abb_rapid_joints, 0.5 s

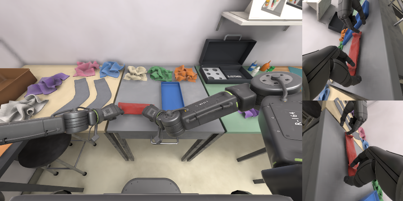R joints 92 31 -117 132 14 -61 70, 425 11 809, 41 -1 -91, 53 81 24, 16, tips 12 20 104, 13 59 105, 5 37 63, -8 34 55, -18 33 50. L joints 83 74 -109 137 22 -32 34, 431 168 808, 42 -1 -91, -51 83 -24, 16, tips 12 -19 104, 13 -60 105, 5 -37 62, -8 -34 55, -18 -32 50. Torso joints 603. Base. Head 0 49. Camera 131 1 1271, 66 0 -75, 0 -100 0
T_ROB_R: MoveAbsJ [91.5,30.6,-116.5,132.2,13.6,-61.0,69.5], vmax, fine, tool0;
T_ROB_R: g_MoveTo 15.7;
T_ROB_R: Set_thumb [12.2,19.7,104.4];
T_ROB_R: Set_index [12.6,59.1,105.3];
T_ROB_R: Set_middle [5.2,36.9,62.6];
T_ROB_R: Set_ring [-8.0,33.6,55.1];
T_ROB_R: Set_little [-17.5,32.7,50.2];
T_ROB_L: MoveAbsJ [83.2,74.2,-109.5,137.0,22.5,-31.7,34.1], vmax, fine, tool0;
T_ROB_L: g_MoveTo 16.5;
T_ROB_L: Set_thumb [12.4,-19.1,104.3];
T_ROB_L: Set_index [13.0,-59.7,105.4];
T_ROB_L: Set_middle [5.1,-36.7,62.4];
T_ROB_L: Set_ring [-8.3,-33.7,55.1];
T_ROB_L: Set_little [-18.0,-32.5,49.9];
Set_torso [603.4];
Set_base [0.0,0.0,0.0];
Set_head [0.0,48.8];

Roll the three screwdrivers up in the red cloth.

T_ROB_R: MoveAbsJ [99.5,34.4,-114.6,133.5,34.3,-52.7,64.9], vmax, fine, tool0;
T_ROB_R: g_MoveTo 16.1;
T_ROB_R: Set_thumb [12.4,19.4,104.5];
T_ROB_R: Set_index [12.0,59.3,105.3];
T_ROB_R: Set_middle [5.1,36.9,62.6];
T_ROB_R: Set_ring [-8.1,33.6,54.5];
T_ROB_R: Set_little [-17.5,33.0,49.6];
T_ROB_L: MoveAbsJ [96.8,76.2,-113.1,136.4,57.8,-34.8,14.3], vmax, fine, tool0;
T_ROB_L: g_MoveTo 16.8;
T_ROB_L: Set_thumb [12.6,-19.4,104.3];
T_ROB_L: Set_index [12.8,-59.1,105.4];
T_ROB_L: Set_middle [4.7,-36.7,61.8];
T_ROB_L: Set_ring [-8.3,-33.7,55.2];
T_ROB_L: Set_little [-17.8,-32.5,49.9];
Set_base [-0.2,0.1,0.0];
